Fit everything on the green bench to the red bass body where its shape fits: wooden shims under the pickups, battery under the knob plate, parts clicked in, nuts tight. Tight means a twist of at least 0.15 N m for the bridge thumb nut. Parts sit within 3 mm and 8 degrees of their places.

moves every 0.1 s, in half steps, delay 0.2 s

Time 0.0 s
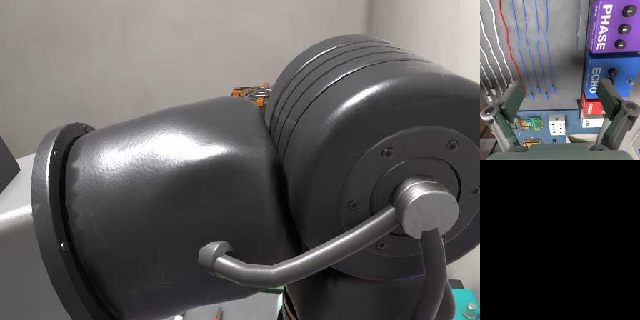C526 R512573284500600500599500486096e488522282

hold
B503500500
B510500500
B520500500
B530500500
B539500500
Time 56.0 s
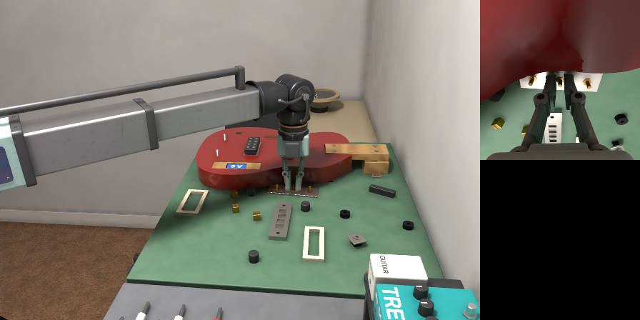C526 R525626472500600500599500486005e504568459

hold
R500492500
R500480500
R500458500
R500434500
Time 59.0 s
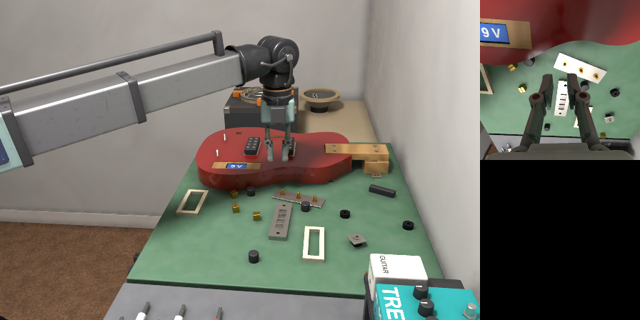C526 R520607468499600499600501496020e501553455

R526554483
R511542492500500500500
R504528497
R501518498
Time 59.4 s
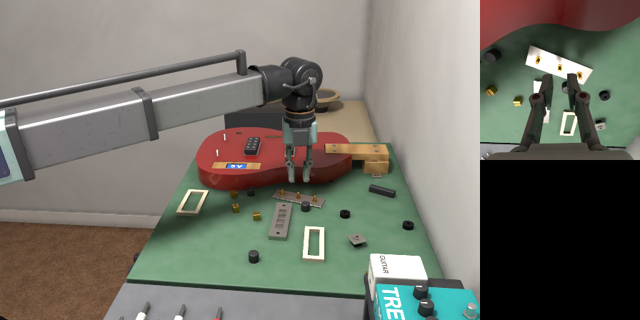C526 R528616463500600500600500496020e506561451

hold
hold
hold
R495506502
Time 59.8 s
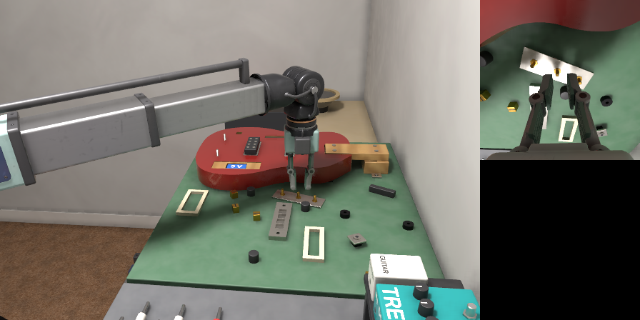C526 R529619462500600500600500496020e506563451

R492512503
R492520503
R495526502
R497526501
R500524500
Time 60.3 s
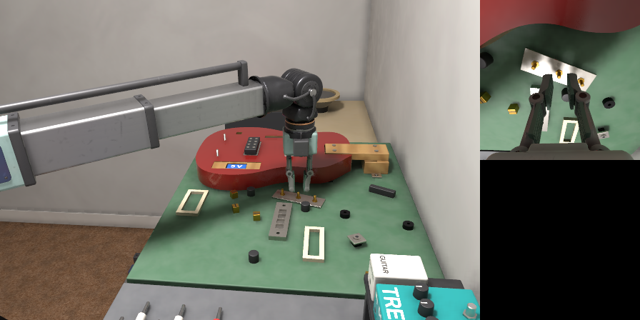C526 R528621463500600500600500496020e505565451

R500518500
R500512500
hold
hold
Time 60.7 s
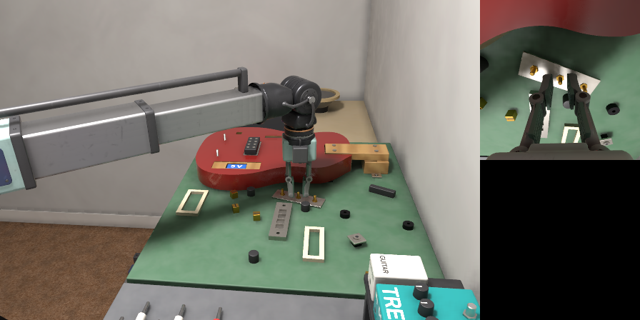C526 R527625463500600500600500496020e505568451

R500500500500500500480
hold
R500500500
hold
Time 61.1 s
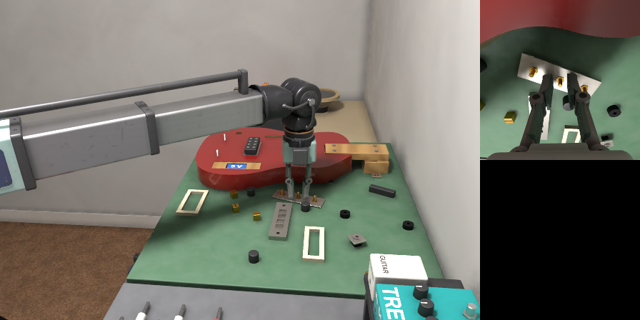C526 R527625463500600500600500496020e505568451

hold
hold
R500494500
R500482500
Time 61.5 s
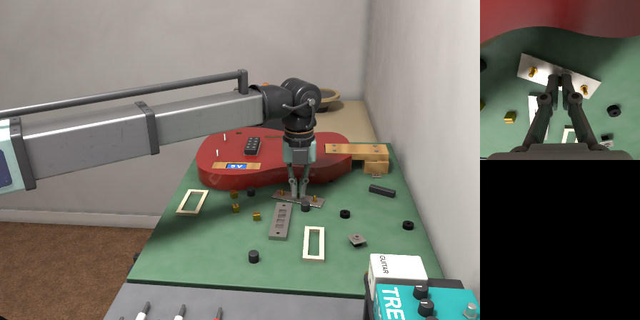C526 R527625463500600500600500496005e505568451

R500462500
R500440500
R493424506500498500500
R477418516500494500500
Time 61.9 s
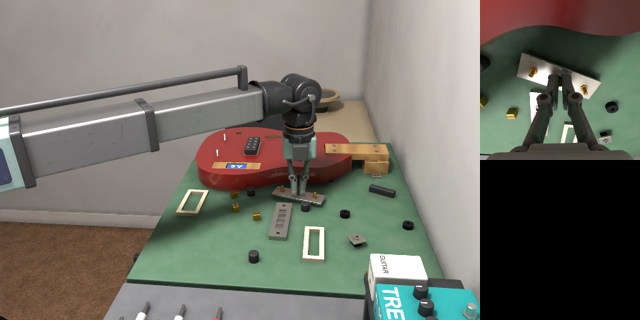C526 R527621463500600500600500496005e505564451

R452420531500488500500
R426430549500480500500
R405442562500474500500
R392454571500470500500
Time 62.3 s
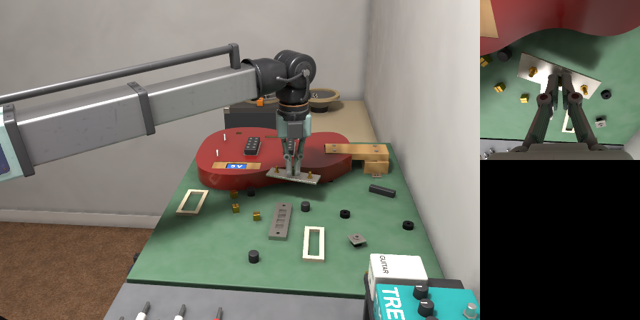C526 R522608467500600500600500501005e500553455

R386466575500470500500
R386478575500470500500
R395490568500474500500
R411502558500478500500
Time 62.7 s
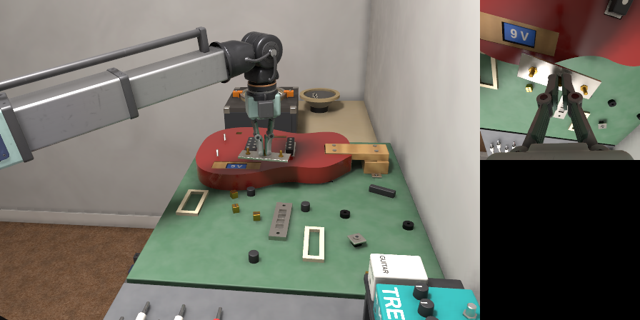C526 R504602478500600500598500518005e483548464

R436518543
R461534526502492501500
R483542512
R493542506
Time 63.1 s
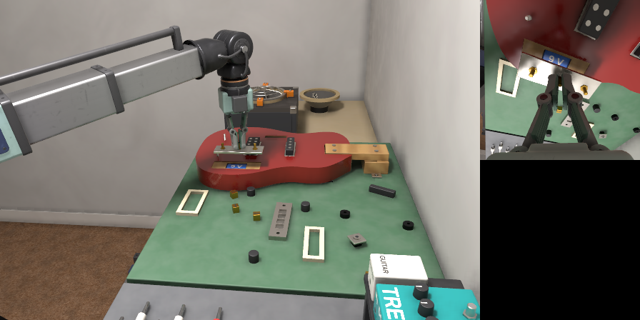C526 R492604486501600500596500527005e472549471

R497532501
R499522502
R500512500
hold
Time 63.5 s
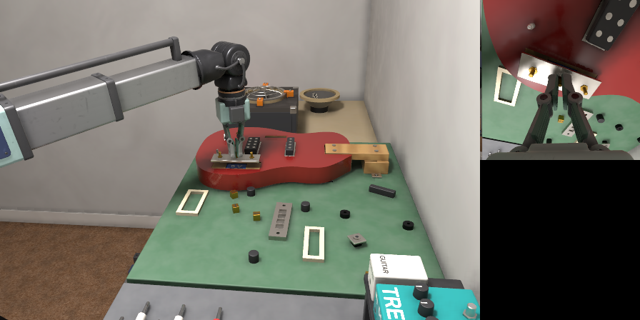C526 R491610487500600500596500528005e472554471

hold
hold
R501506498
R501512498
R501518498499500502500
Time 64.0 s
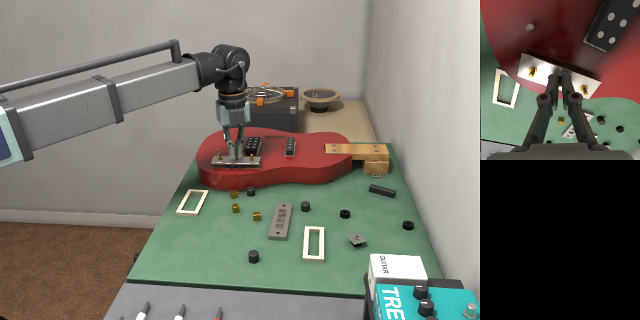C526 R491611487500600500596500528005e472555471

R500520500
R500522500
R500522500
R500526500
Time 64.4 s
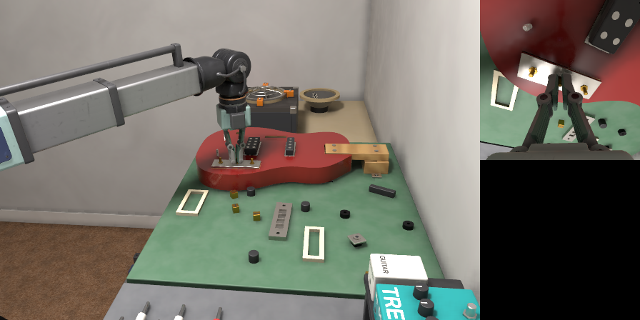C526 R491613486500600500596500528005e472557471

R500530500
R500530500
hold
R500526500
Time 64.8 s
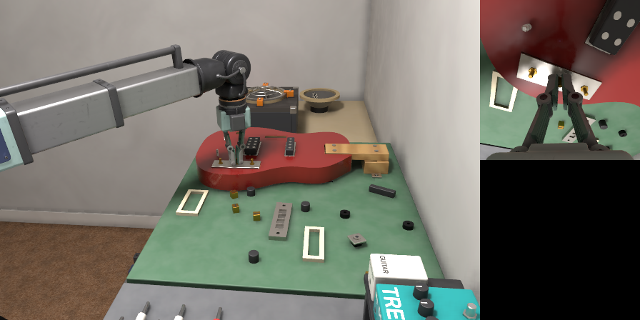C526 R491614486500600500596500528005e472558471

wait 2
R500518500
R500510500
R500504500
R500498500
R500496500498500499500
hold
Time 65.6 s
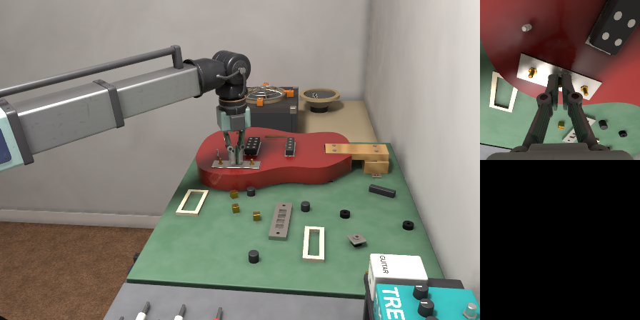C526 R491614486500600500596500528005e472558471

hold
hold
R500498500
R500500500500500500510
R500500500500500500508
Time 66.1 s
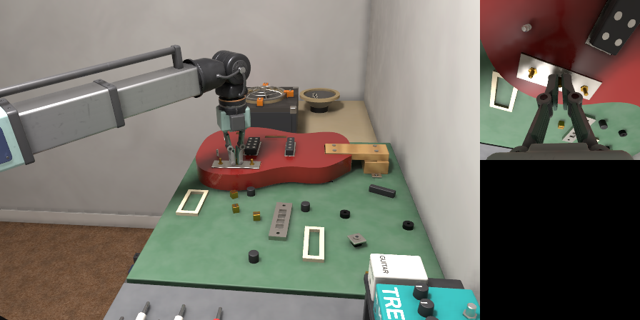C526 R491614486500600500596500528005e472558471

hold
R500502500
R500500500
R500490500
